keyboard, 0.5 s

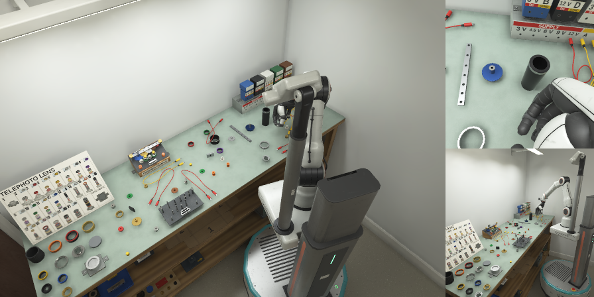R 244 1180 1299, -17 86 -47, -18 45 88, 6, tips 24 47 154, 25 87 157, 9 62 105, -14 57 93, -30 56 84. Base. Camera 2110, -5 72 69, 100 7 0

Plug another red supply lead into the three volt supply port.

> d22 f28 s43 i11 q23 j8
